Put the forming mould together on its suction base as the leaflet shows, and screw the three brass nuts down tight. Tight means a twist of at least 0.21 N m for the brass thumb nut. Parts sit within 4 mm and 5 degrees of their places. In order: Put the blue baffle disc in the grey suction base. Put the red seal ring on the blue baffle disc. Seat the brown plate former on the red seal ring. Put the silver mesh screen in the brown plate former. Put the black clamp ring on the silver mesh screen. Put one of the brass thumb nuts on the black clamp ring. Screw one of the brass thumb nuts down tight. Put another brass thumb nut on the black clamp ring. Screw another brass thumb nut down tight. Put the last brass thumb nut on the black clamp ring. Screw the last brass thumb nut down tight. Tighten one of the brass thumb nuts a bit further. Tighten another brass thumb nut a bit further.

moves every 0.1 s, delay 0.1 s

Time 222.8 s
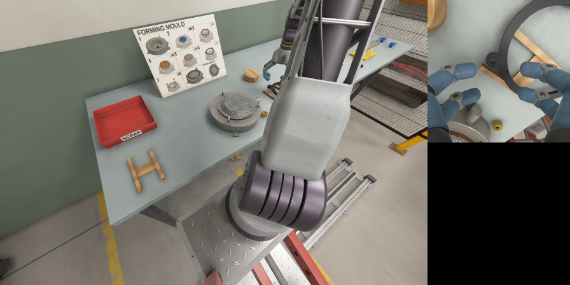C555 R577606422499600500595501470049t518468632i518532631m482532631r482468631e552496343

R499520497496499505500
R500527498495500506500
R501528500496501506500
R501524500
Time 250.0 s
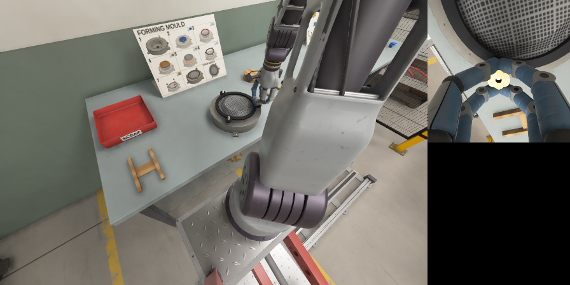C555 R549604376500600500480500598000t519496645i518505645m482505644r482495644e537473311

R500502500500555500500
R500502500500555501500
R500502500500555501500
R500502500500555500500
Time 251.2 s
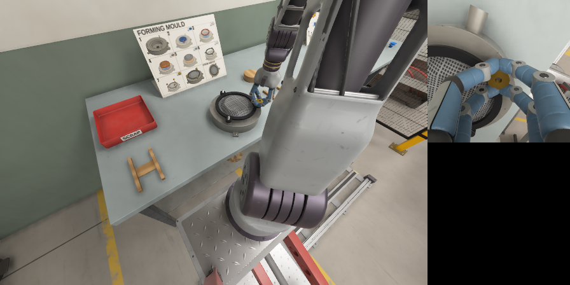C555 R549604376500600500579500439000t519496645i518505644m482505644r482495644e537473312

R500501501500554500500
R500501501499551500500
R500502501499538500500
R500502501500522500500
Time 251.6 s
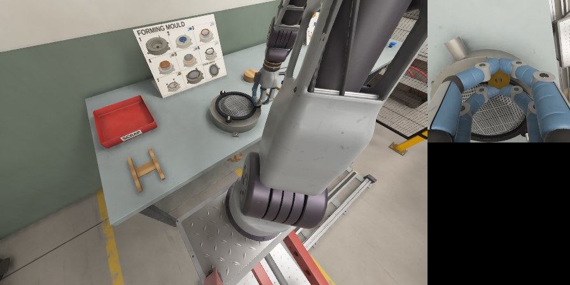C555 R549604376499600500516500401000t519496645i518505644m482505644r482495644e537473312

R500501501500510500500
hold
R500502501500501500500
hold
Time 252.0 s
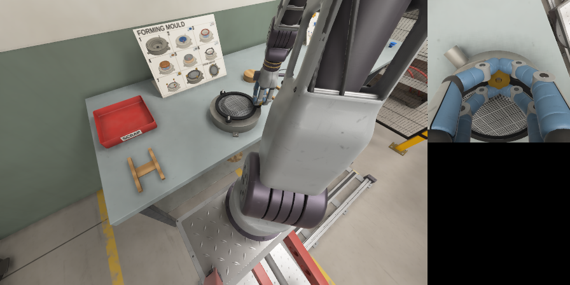C555 R549604376500600500503500400000t519496645i518505644m482505644r482496644e537473312

R500501501500499500500m500488495r500512495
R500502501500492500500t499501498i500494497m500494497r500505497
R500502501500483500500t499490501i500507501m500507501r500493501
R500501500500472500500t499483502i500515502m500516502r500484502
R500501501500464500500t499482502i500517502m500518502r500482502
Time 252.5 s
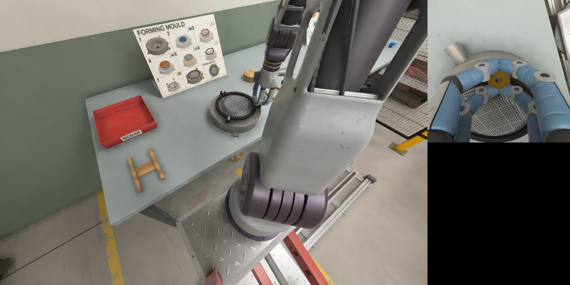C555 R549604376500600500515500401000t519494644i518507645m482506644r482494644e537473312

R500501500500460500500t500486502i500516502m500518502r500484502
R500500500500459500500t500496501i500507501m500508501r500494501
R500499500501459500500i500501500m500501500r500499500
R500499500501462500500t500502500
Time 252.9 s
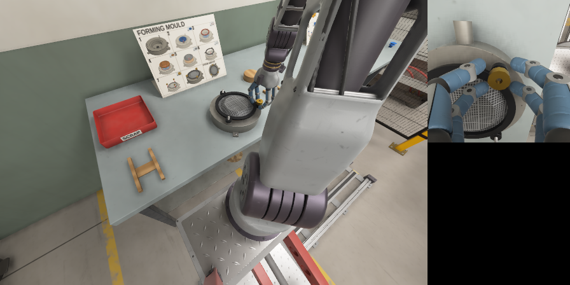C555 R549604376500600499567500426032t518476647i518524647m482524647r482477647e537473312

R500500500500476500500
R500500500
Ri500499500
R500500500500500500500
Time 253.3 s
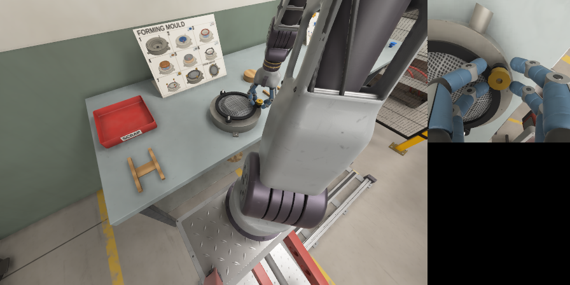C555 R549604376500600500589500455029t518477647i518523647m482523647r482477646e537473312

R500500500
R497496501
R493493499
R487495485
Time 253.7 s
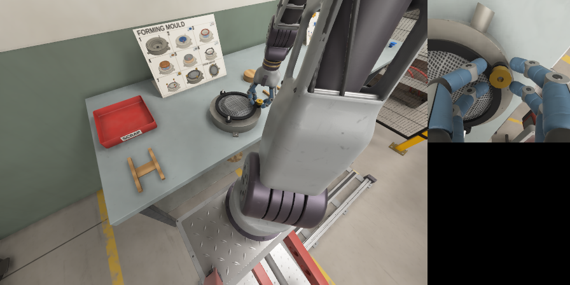C555 R548603376500600500589500455028t518477647i518522647m482523647r482477646e537473311

R485499471
R494500474
R508500489i500496499
R517500511
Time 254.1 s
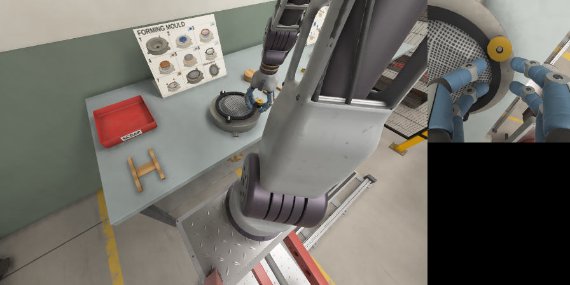C555 R545602367500600500589500455029t518477647i518523647m482523647r482477646e535470304

R519500529
R521500539
R519500537t501505499
R506500527
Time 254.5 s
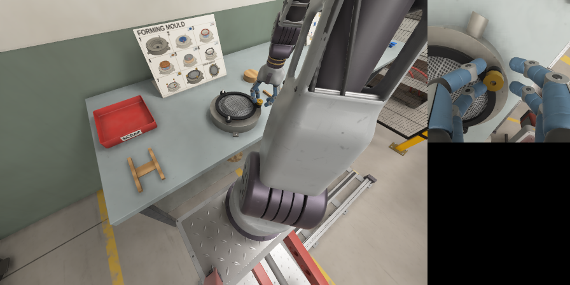C555 R553602380499600500589500455028t518477647i518522647m482523647r482473647e538473311

R493501511t500501500r500505499
R483501489r500502500
R480500471
R479499461
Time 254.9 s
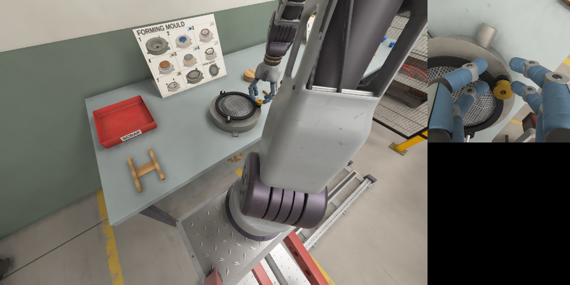C555 R549602381500600500589500455027t519478647i518522647m482526647r482478646e538474315

R481500463m500496499
R494501473i500497499
R508501489i500496499m500499500
R517500511i500499500
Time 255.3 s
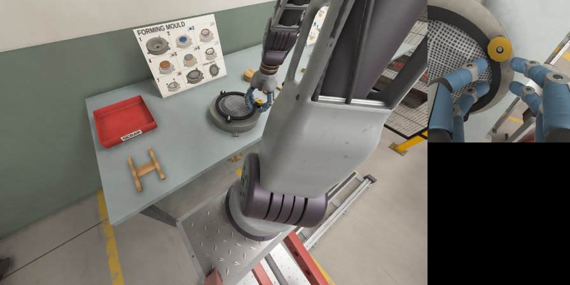C555 R545603367500600500589500455028t519478647i518522647m482522646r482478647e535470304

R519500529
R521500539
R520500537t501505498
R506500527t500501499
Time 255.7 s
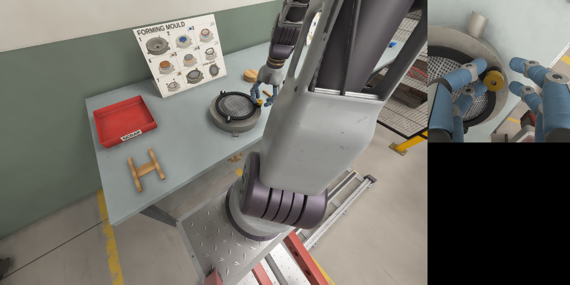C555 R553602379499600500589500455028t518478647i518522647m482522646r482473648e538473312

R492500512r500506499
R483500489r500502499
R481500470
R479500461
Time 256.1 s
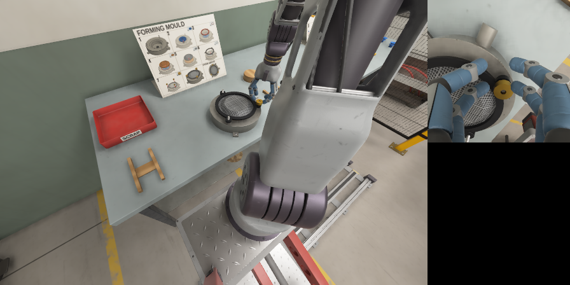C555 R549602380500600500589500455027t518478646i518522647m482526647r482479646e538474315

R481501463r500499500
R494501473
R508500489
R517500511
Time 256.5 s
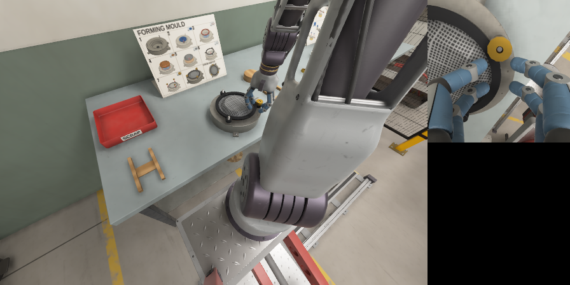C555 R545603367500600500589500455028t518478646i518523647m482522647r482478646e535470304

R520500529
R521500539
R519500537t501505499
R506500527t500501500
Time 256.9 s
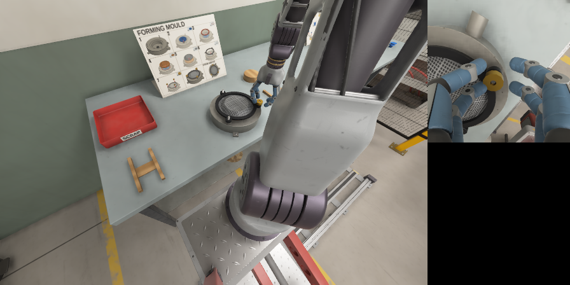C555 R553603379499600500589500455028t518478646i518522647m482522647r482473647e538473312

R493500512r500505499
R483500489r500502500
R480500470
R479500461
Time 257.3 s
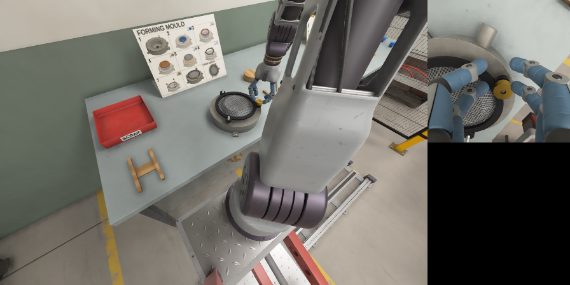C555 R549603380500600500589500455028t518478646i518522647m482526647r482478646e538474315

R481501463
R494501473
R508500489
R518500512
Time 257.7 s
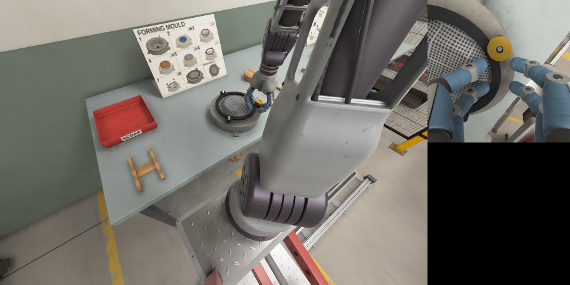C555 R545603367500600500589500455028t518478646i518523647m482522647r482478646e535470304

R518500529
R509500525
R500500510t501505499
R496500502t500501500
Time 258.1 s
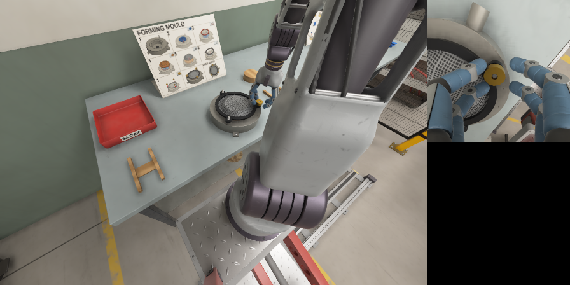C555 R550603375499600500589500455028t518477647i518522647m482522647r482478646e537472310

hold
hold
hold
R497500502
R493500501
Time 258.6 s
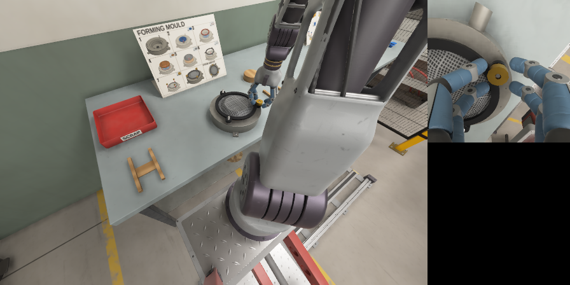C555 R549603376500600500589500455028t518478647i518522647m482522647r482478646e537472310

R487500486
R484500472
R494500474
R508500489
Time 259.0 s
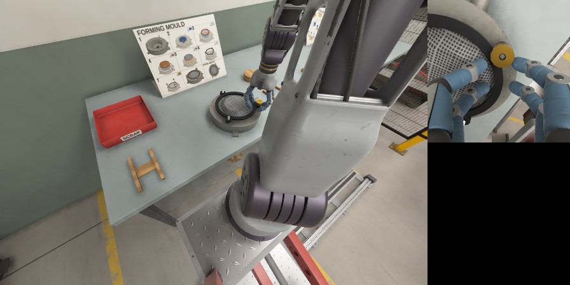C555 R544603369500600500589500455029t518478647i518524647m482522647r482478646e535471306

R517500511
R519500529
R521501539
R519501537t501505499
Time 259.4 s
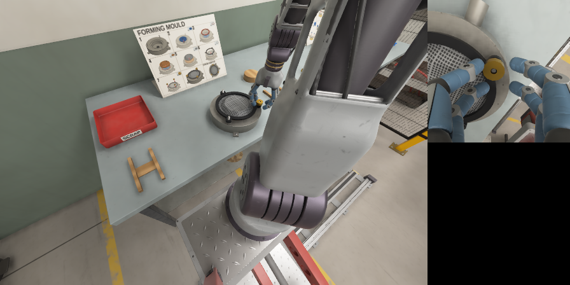C555 R551603375499600500589500455030t518476647i518522647m482522647r482478646e537472308

R506500527
R493500511t500501500r500505499
R483500489
R480500471t500499500
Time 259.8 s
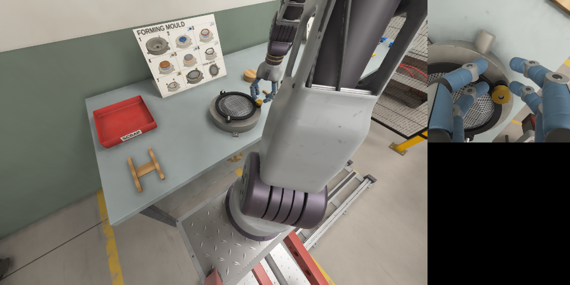C555 R551603384500600500589500455027t518479647i518522647m482522647r482478647e539475316

R479500461
R481500463m500496499
R494500473
R508500489
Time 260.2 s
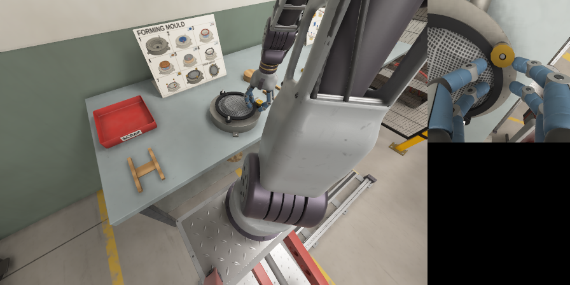C555 R544603369500600500589500455030t518478647i518524647m482522647r482478647e535471306

R517500511
R520500529
R521501539t500503499
R519501537
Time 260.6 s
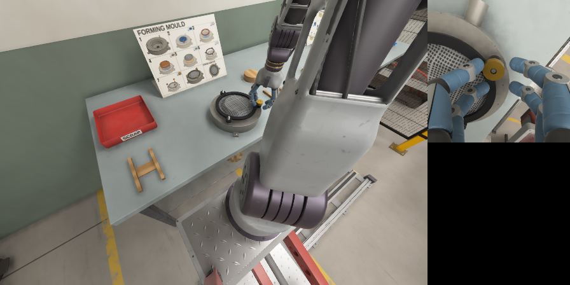C555 R551603375499600500589500455030t518476647i518522647m482522646r482478647e537472309

R506500528r500503499
R493500511r500505499
R483500489
R480500471
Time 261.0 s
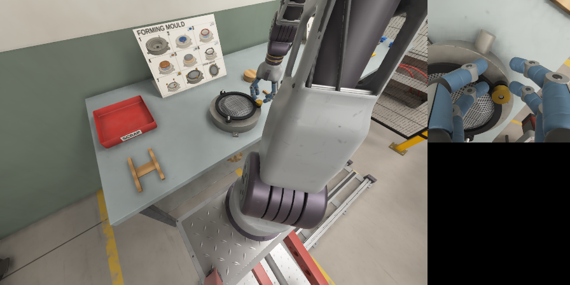C555 R551603384500600500589500455027t518478646i518522647m482522646r482478646e539475317

R479500461
R481500462
R494500473m500499500r500499500
R508500489
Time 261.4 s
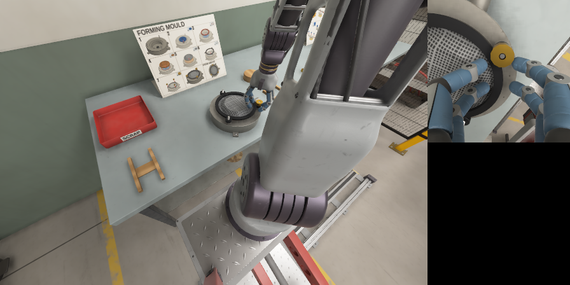C555 R544603369500600500589500455029t518478646i518524647m482522646r482479646e535471306

R517500511
R519500530
R521501540t501502500
R520501537t501505499
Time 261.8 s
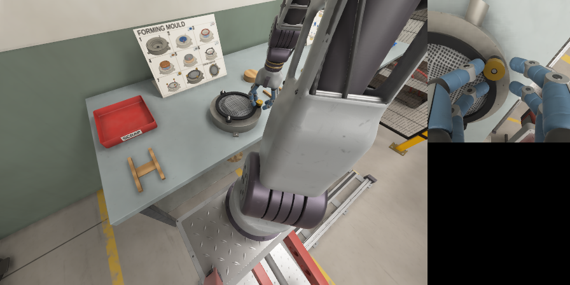C555 R551603376499600500589500455029t518476647i518522647m482522647r482478647e537472309

R506500527t501501500r500503500
R492500511r500505499
R483500488
R482500471r500501500
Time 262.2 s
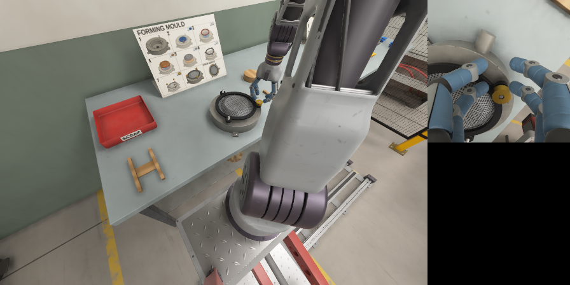C555 R551603384500600500589500455027t519478646i518522647m482522647r482478647e539475317

R491500475
R501500490
R504500498
hold
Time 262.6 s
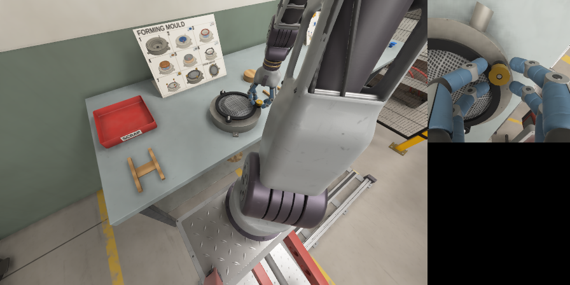C555 R549603376500600500589500455027t519478647i518522647m482522647r482478647e537472311

hold
R500487500t500502500i500498500m500498500r500502500
R500474500t500503499i500495499m500496499r500505499
R500470500t500506498i500490497m500490497r500510497
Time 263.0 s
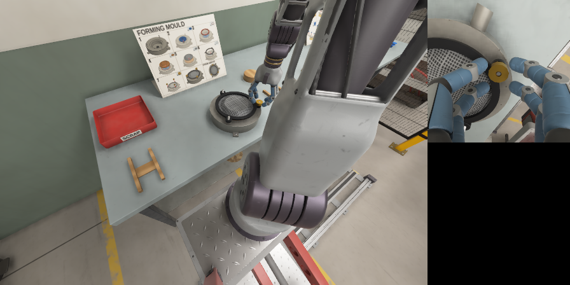C555 R549599376500600500589500455026t519479647i518521647m482521647r482479647e537472309

R500476500t500501500i500498500m500499500r500502500
R500486500t500499501i500502501r500498501
hold
hold
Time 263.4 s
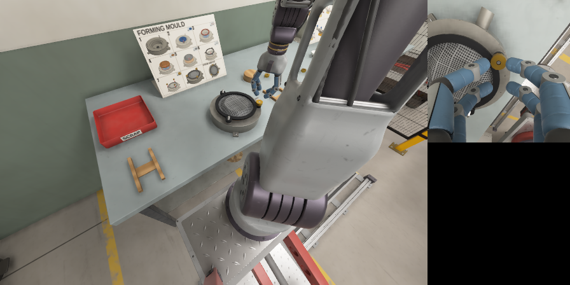C555 R549591376500600500589500455020t519481646i518518646m482519646r482482646e535469302

hold
Rr500499500 B500499500
B500492500
B500480500
R501500500 B500466500
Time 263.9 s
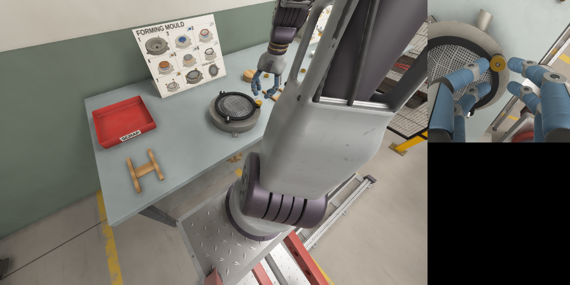C555 R549591376500600500589500455022t519481647i518519647m482519646r482480647e535469302

B500454500
B500445501
B500440501
B500439500
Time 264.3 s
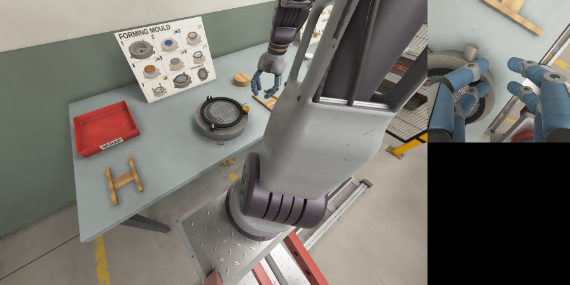C555 R549591376500600500589500455022t519481647i518519647m482519646r482480647e533469301

B500442500
B500449501
B500459501
B500472500
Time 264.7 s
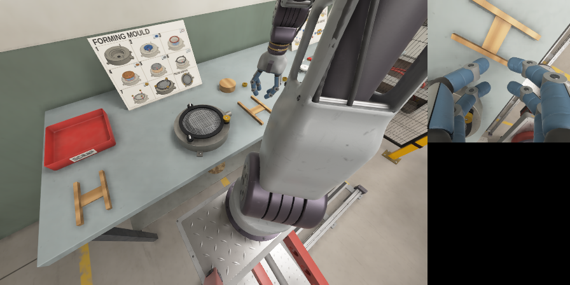C555 R549591376500600500589500455022t519481647i518519647m482519646r482480647e534469301

B500486500
hold
hold
hold
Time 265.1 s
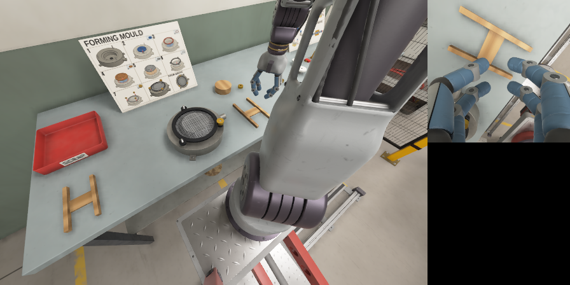C555 R549591376500600500589500455022t519481647i518519647m482520646r482480647e536469303

hold
hold
R507501510500494500500
R514502520500487500500
R518504526500484500500
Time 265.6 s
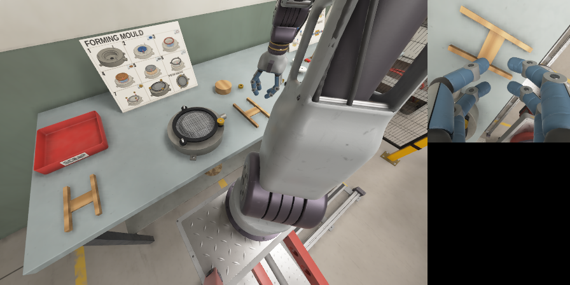C555 R550591377500600500591500458022t519481647i518519647m482520646r482480647e536470304

R519503527500483500500
R520504528500482500500
R520504528501482500500
R520504528501482499500
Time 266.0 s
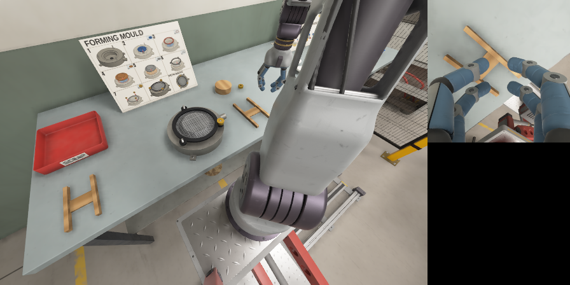C555 R558593389499600499598501482022t519481647i518519647m482520646r482480647e540474315

R520503528501482499500
R520503528500482500500
R520503528500482500500
R520504528500482500500
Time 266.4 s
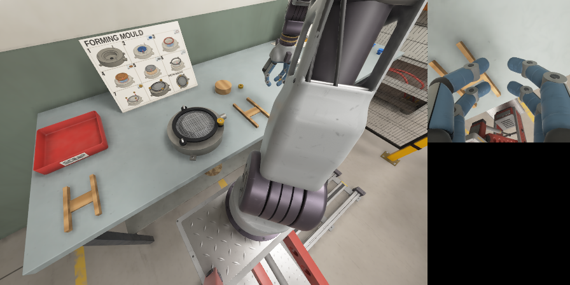C555 R567594401500600500600501510022t519481647i518519647m482520646r482480647e545480325

R520504528501482500500
R519504528501482500500
R519503528501482499500
R520504528500482499500
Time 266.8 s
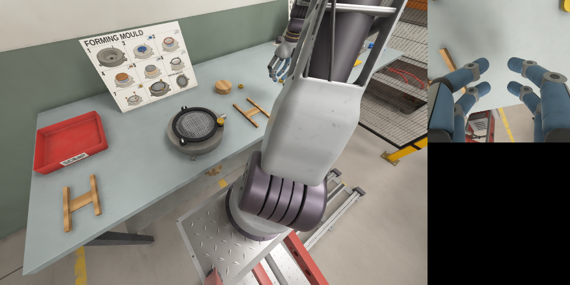C555 R575596414499600500593501537022t519481647i518519647m482520646r482480647e550488334

R520503528500482500500
R520504528501482500500
R520504528501482500500
R520506528500482499500
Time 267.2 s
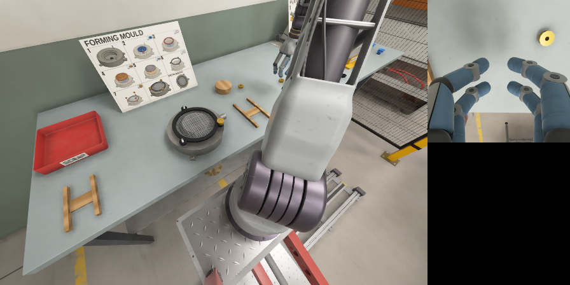C555 R584597426499600500580501561022t519481647i518519647m482520646r482480647e555497344

R519508528500482499500
R518512526501482500500
R517516523501482500500
R512519517501484500500
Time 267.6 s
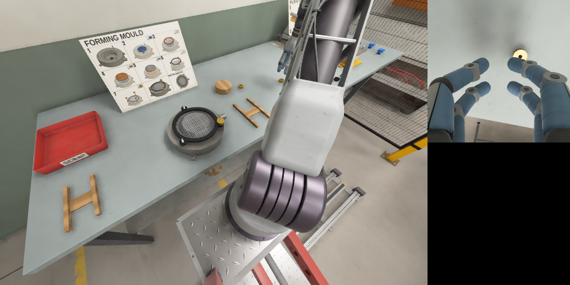C555 R592601438500600500560500580022t519481647i518519647m482520646r482480647e561510353

R506519510500488500500
R503511504500493499500
R501504502
hold
